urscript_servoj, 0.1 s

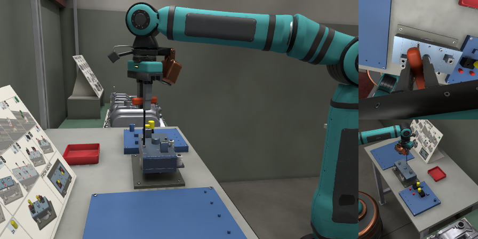R joints 2 -5 91 0 94 136, 603 -21 1093, 0 0 -100, 67 -74 0, 17. Camera 450 753 1241, 7 -97 -23, -100 -8 3
servoj([0.0376, -0.0833, 1.5857, -0.0021, 1.6363, 2.3696])
rq_move(215)

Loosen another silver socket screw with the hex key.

servoj([0.0375, -0.0839, 1.5929, -0.0026, 1.6288, 2.4026])
rq_move(255)
